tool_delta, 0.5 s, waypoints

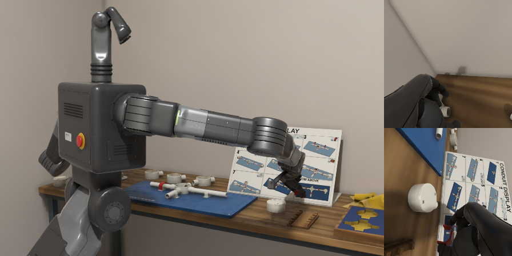R 374 472 1573, 58 77 28, -40 -4 92, 20, tips 15 23 124, 15 71 125, 6 45 62, -10 43 56, -22 42 51. L -337 456 2120, 20 95 22, 23 17 -96, 33, tips 15 -14 124, 15 -80 125, 6 -44 74, -10 -40 66, -22 -39 60. Base. Camera 540, 0 15 99, 100 1 0

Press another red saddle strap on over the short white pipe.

R588610412484501481485t501519495i503481495m500500500r500500500l500500500 L444387524496521458501t500500500i500500500m500500500r500500500l500500500 B500500500
